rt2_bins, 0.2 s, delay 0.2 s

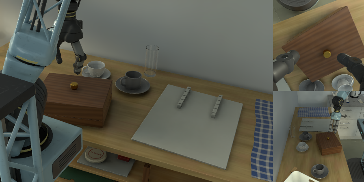R 461 116 252, 1 3 -100, 29 96 3, 74, tips 0 -50 176, 30 125 157, 0 48 178, -30 122 159. Base. Camera -494 -529 849, 79 31 -53, 40 -91 7

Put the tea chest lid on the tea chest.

1 128 128 128 128 128 128 129 128 128 128 128 128 128 128 128 128 128 128 128 128 128 128
